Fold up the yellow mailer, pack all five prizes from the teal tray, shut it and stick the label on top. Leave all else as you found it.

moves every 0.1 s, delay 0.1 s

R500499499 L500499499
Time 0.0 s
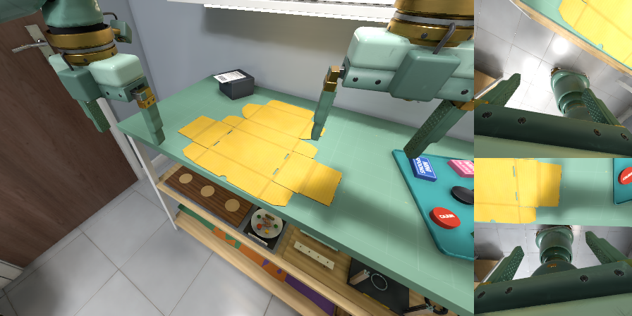C545 R540541304499600500594501467110e596495257 L450550324501600500594500467110e384516302 E518544

B501503498
B503512492
B506525484
B508536477
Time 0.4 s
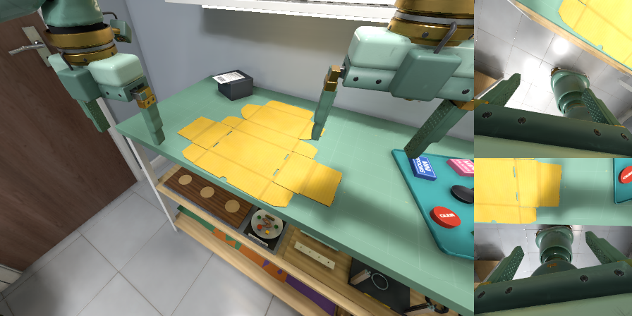C545 R540541304499600500594501467110e596495258 L450550323500600501594500467110e384516301 E518544

B511545471
R499500500 B514553465
B515559461
L499501501 B516562460
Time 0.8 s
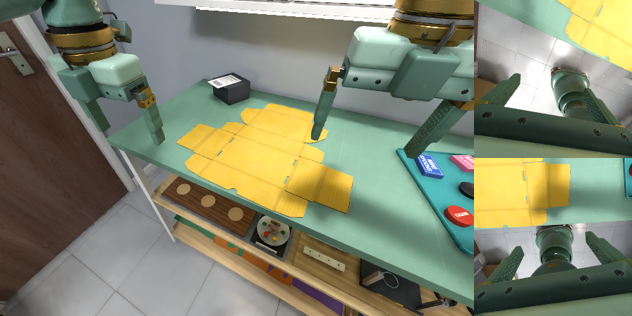C545 R539541304499600500595501467110e598495257 L450550323500600501594500467110e385516299 E518544

B516563460
B515560462
B514554465
B512546470
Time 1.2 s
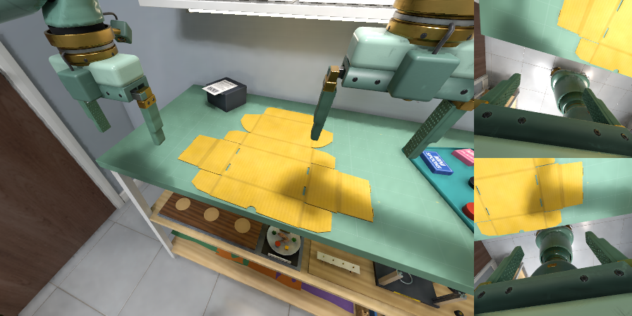C545 R540541304500600500595500467110e598495257 L450550323501600500594499467110e386516299 E518544

B509538475
B506527483
B503514491
hold
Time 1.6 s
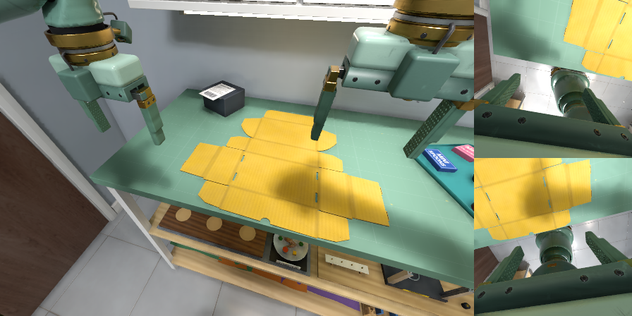C545 R540541304500600500595500467110e597495257 L450550323501600500594499467110e385516301 E518544

hold
hold
hold
R499498499 L499499499
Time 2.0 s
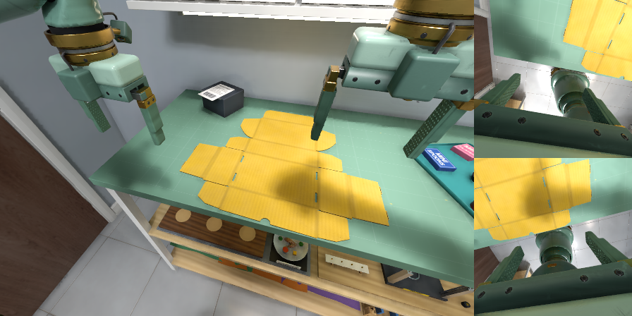C545 R540541304499600500595501467110e596495257 L450550323501600500594500467110e384516302 E518544

R500492498e499493498 L500492498e499492497
R500484498501500500500e497484495 L500483498e500481494
R499477497e495478492 L500477498501500500500e500473492
R500475498e494478493 L499475498e501473493
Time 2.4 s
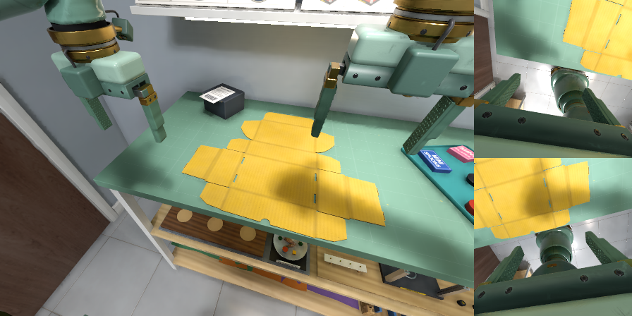C545 R540540305500600501595501467110e596496258 L451549325501600501594500467110e385516303 E518544

R501476500e494478494 L500476500e501475494
R500481501e495480496 L500482501e501477495
R500489501e496485498 L500489501e501481496
R500497501499500500500 L501496501499500500500e502489499
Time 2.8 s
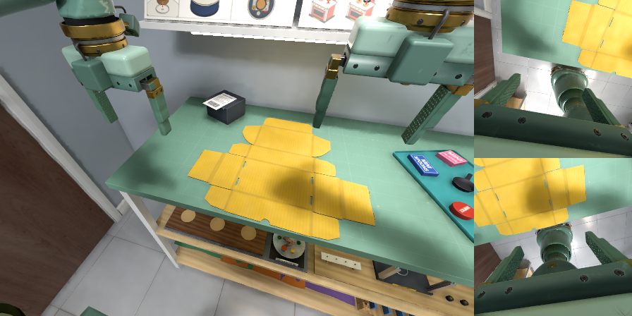C545 R542540310500600501594501467110e595496260 L452549329501600501594500467110e387514305 E518544

hold
hold
hold
L499498498
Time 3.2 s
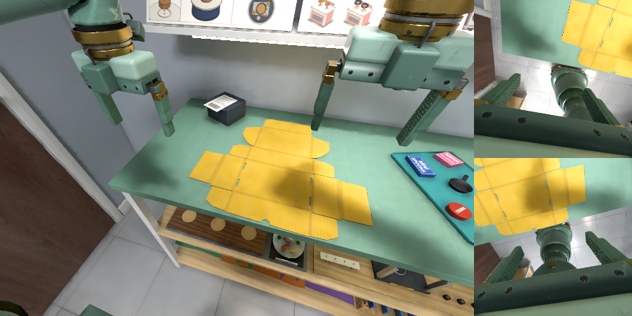C545 R542542310499600500594500467110e595495260 L453551330500600500594500467110e387513305 E518544

E494500
E473501
E442503
E413504
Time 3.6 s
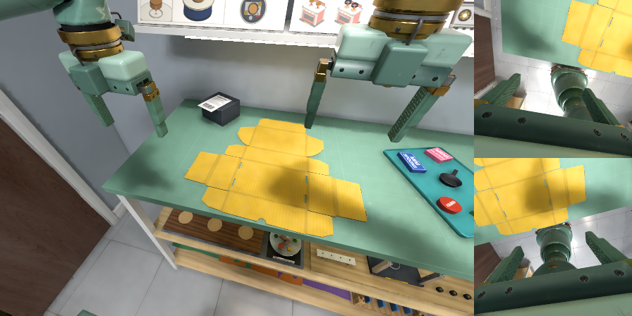C545 R537541313499600500596500473110e593495266 L447551328500600500596500472110e383513298 E515545

E400505
E410504
E440503
hold
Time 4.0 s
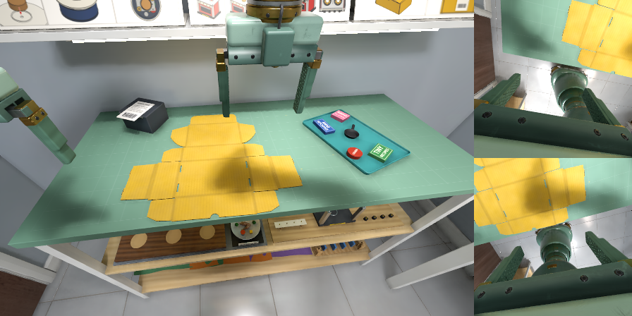C546 R504541323500600500599500511110e573495301 L415550302500600500599500511110e367513251 E492546

hold
hold
hold
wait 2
R506511513500500500460 L512509513
